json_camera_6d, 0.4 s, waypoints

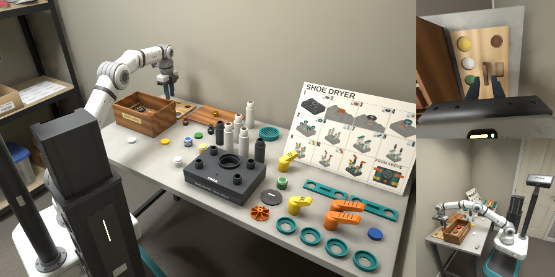R -194 -221 1572, 5 83 56, 57 -48 67, 26. Base. Camera 752, -4 -83 -55
{"arm": {"position": [-0.194, -0.221, 1.572], "rotation": [-0.821, -0.284, 0.495, 0.569, -0.482, 0.666], "gripper": 0.026}, "base": [0.000, 0.000, 0.000]}

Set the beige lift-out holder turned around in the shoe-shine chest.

{"arm": {"position": [-0.193, -0.185, 1.596], "rotation": [-0.821, -0.285, 0.495, 0.569, -0.483, 0.665], "gripper": 0.026}, "base": [0.000, 0.000, 0.000]}
